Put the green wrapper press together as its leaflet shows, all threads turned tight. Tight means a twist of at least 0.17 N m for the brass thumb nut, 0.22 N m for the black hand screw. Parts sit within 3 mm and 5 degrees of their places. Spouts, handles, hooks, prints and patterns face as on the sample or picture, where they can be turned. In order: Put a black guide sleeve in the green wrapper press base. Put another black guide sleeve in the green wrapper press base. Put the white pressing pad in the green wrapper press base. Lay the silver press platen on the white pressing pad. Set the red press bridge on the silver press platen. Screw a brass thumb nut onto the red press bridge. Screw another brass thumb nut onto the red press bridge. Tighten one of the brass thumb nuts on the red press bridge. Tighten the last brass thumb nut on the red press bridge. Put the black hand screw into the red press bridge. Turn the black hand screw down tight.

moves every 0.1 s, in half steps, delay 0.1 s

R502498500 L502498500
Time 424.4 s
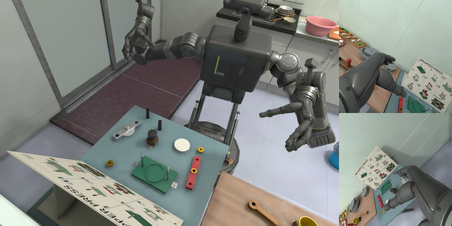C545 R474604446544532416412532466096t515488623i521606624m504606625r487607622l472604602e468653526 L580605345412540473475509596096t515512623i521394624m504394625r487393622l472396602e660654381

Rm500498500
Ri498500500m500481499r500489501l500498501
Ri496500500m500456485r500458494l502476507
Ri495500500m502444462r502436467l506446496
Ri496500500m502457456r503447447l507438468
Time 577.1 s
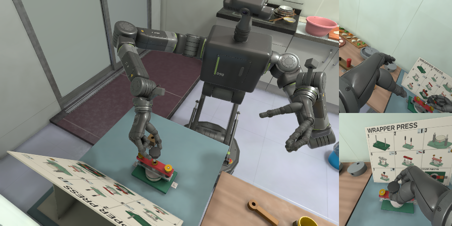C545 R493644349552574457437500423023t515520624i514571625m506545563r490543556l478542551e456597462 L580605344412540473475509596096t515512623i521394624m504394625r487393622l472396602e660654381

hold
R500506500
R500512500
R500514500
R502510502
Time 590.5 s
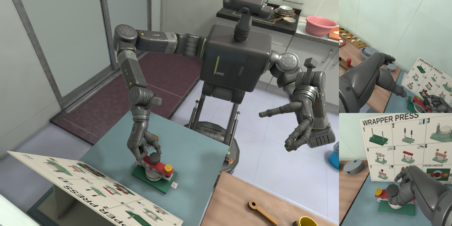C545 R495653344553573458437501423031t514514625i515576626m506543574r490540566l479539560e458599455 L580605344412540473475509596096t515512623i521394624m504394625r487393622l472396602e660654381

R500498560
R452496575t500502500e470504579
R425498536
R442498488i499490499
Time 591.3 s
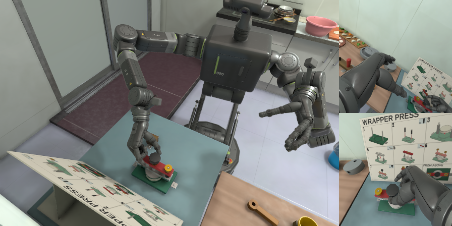C545 R495653344553573458437501422031t514513625i515575625m506543574r490540566l479539560e458599455 L580605344412540473475509596096t515512623i521394624m504394625r487393622l472396602e660654381

R496498554
R450496573t500502500
R433496544e480498553
R454498501t500499500i500495500
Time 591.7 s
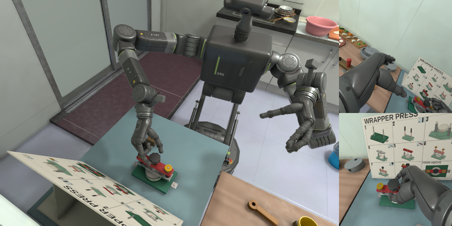C545 R490653353553573457436501423027t515518624i515577625m506543574r490540566l479539560e454600465 L580605344412540473475509596096t515512623i521394624m504394625r487393622l472396602e660654381

R511498454
R560500436
R575498462
R550498501t503505500
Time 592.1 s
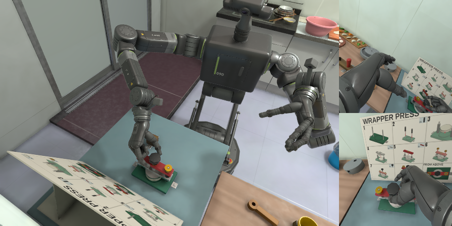C545 R496654345553573458437501423029t514516624i515576626m506543574r490540566l479539560e458600456 L580605344412540473475509596096t515512623i521394624m504394625r487393622l472396602e660654381

R489496548e483500542
R446500568e474498569
R429496542
R454500503
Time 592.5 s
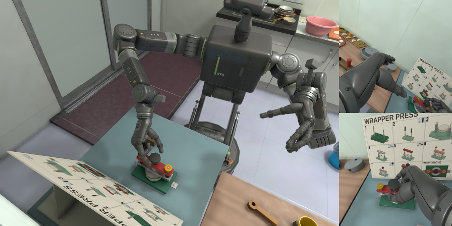C545 R490654353553573457436501423028t515517624i515577626m506543574r490540566l479539560e455600465 L580605344412540473475509596096t515512623i521394624m504394625r487393622l472396602e660654381

R511496454
R560500436
R573498462
R550496501
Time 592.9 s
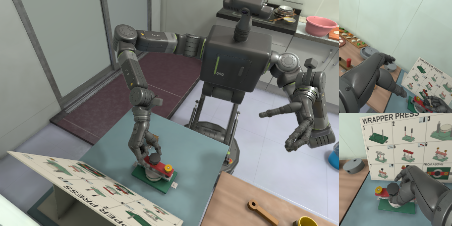C545 R496654345553573458437501423030t514515624i515576626m506543574r490540566l479539560e458600456 L580605344412540473475509596096t515512623i521394624m504394625r487393622l472396602e660654381

R491496550e483500542
R446498568e474498569
R431496542
R452500503
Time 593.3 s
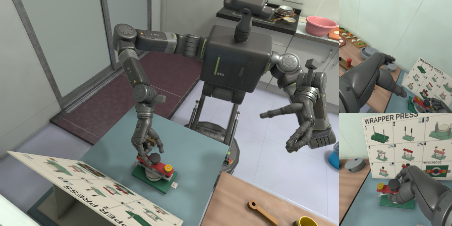C545 R490654353553573457436501423028t515517624i515577626m506543574r490540566l479539560e455600465 L580605344412540473475509596096t515512623i521394624m504394625r487393622l472396602e660654381

R511496454
R558500436
R561498460
R532496495
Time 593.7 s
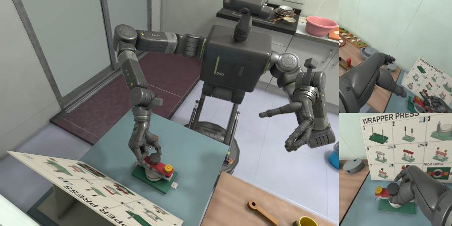C545 R495654345553573458437501423030t514515624i515576626m506543574r490540566l479539560e458600456 L580605344412540473475509596096t515512623i521394624m504394625r487393622l472396602e660654381

R493496526e491496522
R475496533
R479496523
hold
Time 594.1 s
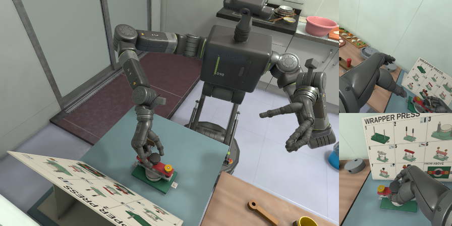C545 R493654349553573457436501423028t515517624i515576626m506543574r490540566l479539560e456599460 L580605345412540473475509596096t515512623i521394624m504394625r487393622l472396602e660654381

hold
hold
hold
hold
R502496500508500510500t500505500i500494500
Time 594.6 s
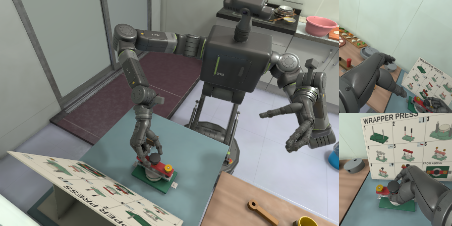C545 R493654349553573457436501423028t515517624i515576626m506543574r490540566l479539560e456599460 L580605344412540473475509596096t515512623i521394624m504394625r487393622l472396602e660654381

R502494500513500518500t500510500
R506492498519500525500t500504500i500494500
R506494498519500525500t501504499i501494499
R506494498519500525500t501514497i502483496m500500498r500500498l500500498e521482467
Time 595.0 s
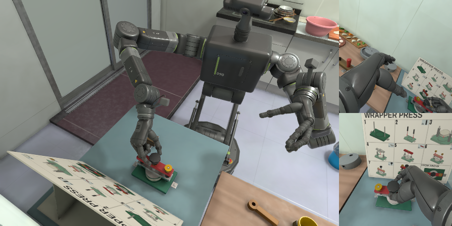C545 R493653349544582464436501423023t515520625i515574626m506543574r490540566l479539560e458595458 L580605344412540473475509596096t515512623i521394624m504394625r487393622l472396602e660654381

R506494498519500525500t502524493i503474492m500500497r500500497
Rt503527492i504473491m500500497l501500497
R502496502506500508500t503528492i504472491m500500497r500500497
Rm500500497r500500497l501501497
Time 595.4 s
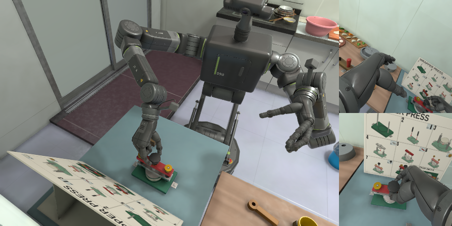C545 R493653349533590473436501423021t515522624i516572625m506543570r490540563l479539557e462592452 L580605344412540473475509596096t515512623i521394624m504394625r487393622l472396602e660654381

R502496502500502500500m500500497
R502496502500516500500m500500497r500500497l500500498
R504496504500532500500m500500497r500500497l500500498
R504498504500542500500
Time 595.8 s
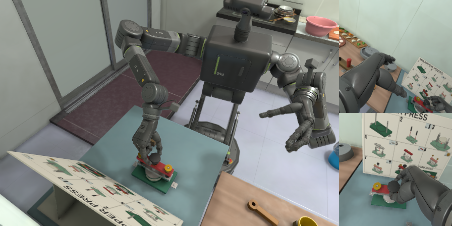C545 R493653349531591471430501429021t513522624i515572625m506543567r491540559l479540554e463591451 L580605344412540473475509596096t515512623i521394624m504394625r487393622l472396602e660654381

R504498504500546500500t505527492m500500497r500501498l500501498
R504498504500546502500
R504498504500546502500e531484463
R504498504500546502500t508526493m500501499r499501499l500501499
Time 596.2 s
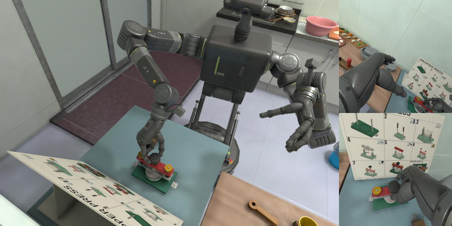C545 R493653349522591464414501449021t511522624i516572626m506543564r491541557l479541552e466590447 L580605344412540473475509596096t515512623i521394624m504394625r487393622l472396602e660654381

R502498504500548500500
R502498504500548500500
R504498504500546502500t510526493m500501499r500501499l500500499
R502498504500538502500
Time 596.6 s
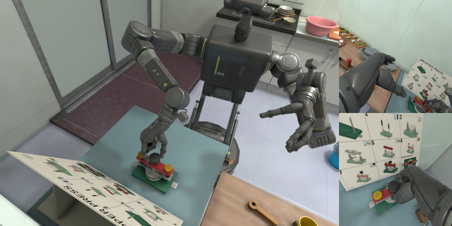C545 R494653349510590459402501478021t509523624i516572626m506545563r490542557l478542551e473588439 L580605344412540473475509596096t515512623i521394624m504394625r487393622l472396602e660654381

R502498502500526502500t513526492r500502499e529496471
R502500502500514500500
Rt517526493
R500500502
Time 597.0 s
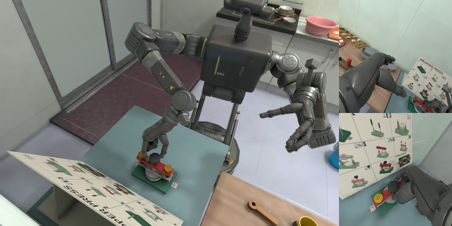C545 R494653349506590458401501489020t508524623i517572626m506545562r490543556l478542551e476587436 L580605344412540473475509596096t515512623i521394624m504394625r487393622l472396602e660654381

hold
R500500502500504502500t518526493
hold
Rt520526492
Rt510513498i500485497
Rt499500500i500499500
Rt499499500i500501500
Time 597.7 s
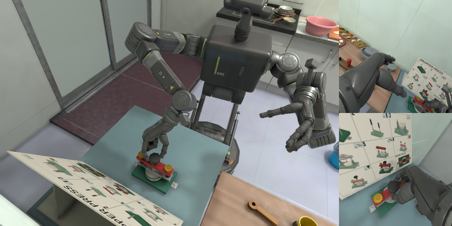C545 R494653349505591458401500489021t508523623i517572626m506545562r490543556l478542551e476587436 L580605344412540473475509596096t515512623i521394624m504394625r487393622l472396602e660654381

Rt500498500i500501500
Rt501498500i500502500
R500498500t501498500i500502500
Rt504493500i499506499m500499504r500498504l500499503
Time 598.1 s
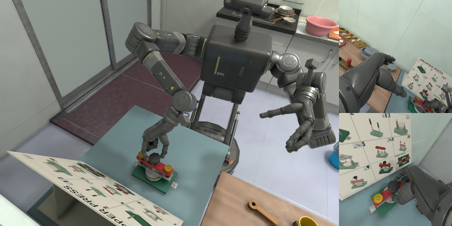C545 R494653349504591458400500490025t507521623i517574626m506545562r490543556l478542551e476587435 L580605344412540473475509596096t515512623i521394624m504394625r487393622l472396602e660654381

R500496502500500500500t506494501i498504499m500498507r500499503
Rt506496501m500499508r500498507l501498506
Rt504499501i499500500m500499507r500500504
Rm500500505r500500504l500500503
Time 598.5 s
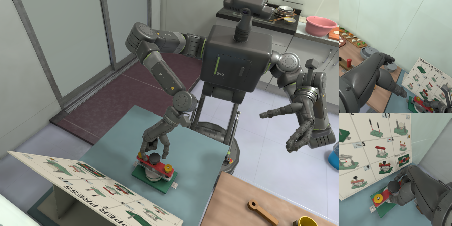C545 R494653349504591458400500491032t512514624i516579625m506543569r490542559l478540554e476587435 L580605344412540473475509596096t515512623i521394624m504394625r487393622l472396602e660654381

Rr500500502l500500502
Rt501501500r500500502
Rm500500501l501500502
Rr500500502
R500496502t501497500i500503500r500499501l501500501
R500484506t500491500i499508500r500499501
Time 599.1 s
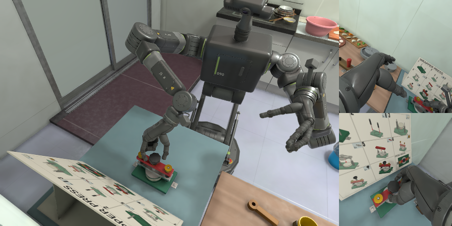C545 R494653349504591458400500491032t515515624i515579625m506543574r490541565l479540559e476587435 L580605344412540473475509596096t515512623i521394624m504394625r487393622l472396602e660654381

R500466512t500486500i499514500
R497444524494500500500t500484500i500515500
R495430536486500498500e479466547
R492426558474500497500
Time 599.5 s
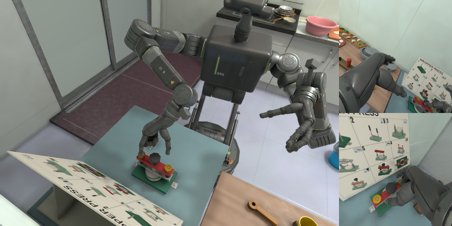C545 R493647351504590456400500491054t515500625i515594626m506543574r490541566l479539559e475585438 L580605344412540473475509596096t515512623i521394624m504394625r487393622l472396602e660654381

R490430576466500497500
R490440588462500497500
R487446590462500495500e435526598
R490454582466500495500e446534586
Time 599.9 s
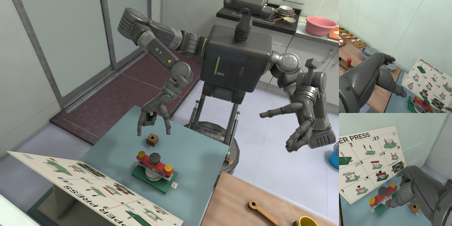C545 R491632366506576436400500490059t515496624i515596626m506543574r490541566l479539559e464582458 L580605344412540473475509596096t515512623i521394624m504394625r487393622l472396602e660654381

R490462568474500497500
R495470546482500499500
R497478530
hold
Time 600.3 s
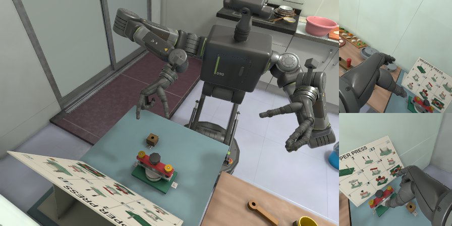C545 R490626376507567426400500491059t515496624i515596626m506543574r490541566l479539559e458586469 L580605344412540473475509596096t515512623i521394624m504394625r487393622l472396602e660654381

R502494506
hold
hold
hold
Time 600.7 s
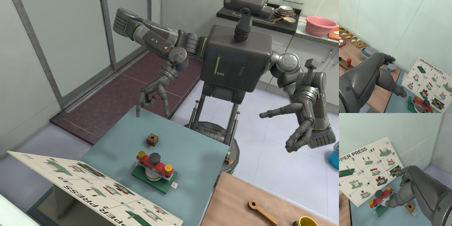C545 R490626376507567426400500491059t515496624i515596626m506543574r490541566l479539559e458586469 L580605344412540473475509596096t515512623i521394624m504394625r487393622l472396602e660654381

hold
hold
hold
hold
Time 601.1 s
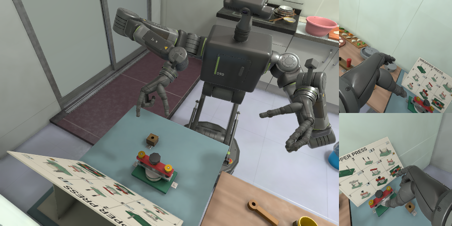C545 R490626376507567426400500491059t515496624i515596626m506543574r490541566l479539559e458585469 L580605344412540473475509596096t515512623i521394624m504394625r487393622l472396602e660654381

done
